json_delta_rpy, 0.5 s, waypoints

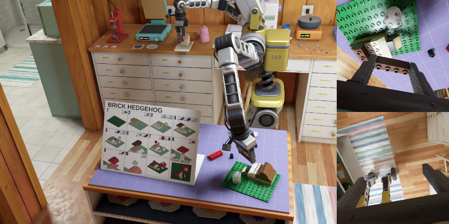R 488 -285 229, 0 0 -100, 0 -100 0, 110. L 35 637 111, -20 -19 -96, 68 -73 0, 63. Base. Camera 14 1709 1019, 24 -80 -55, -97 -24 -8

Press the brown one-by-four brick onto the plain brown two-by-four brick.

{"right": {"position": {"x": -0.1, "y": 0.1, "z": -0.1}}, "left": {"position": {"x": -31.1, "y": 7.5, "z": 8.8}, "rotation": {"roll": 0.0, "pitch": -0.1, "yaw": -36.0}, "grip": 0.48}}
